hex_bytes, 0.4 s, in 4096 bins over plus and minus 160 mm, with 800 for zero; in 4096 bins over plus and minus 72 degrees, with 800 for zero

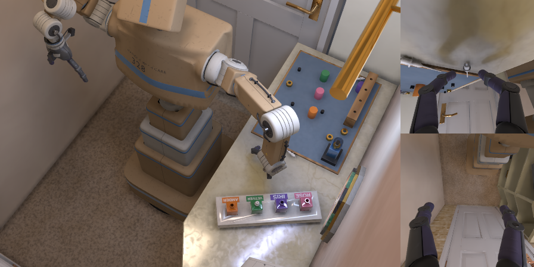R -489 1361 987, 0 100 0, 86 0 -51, 126, tips 0 -74 146, 0 74 147. L 223 1699 845, -1 76 64, -100 0 -1, 43, tips 0 30 146, 0 -30 147. Base. Camera 2571, -2 88 47, 100 2 0

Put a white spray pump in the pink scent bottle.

80080080080080080000080080080080080080087F7F889D8147FF802C328007AF80180084C801800800800
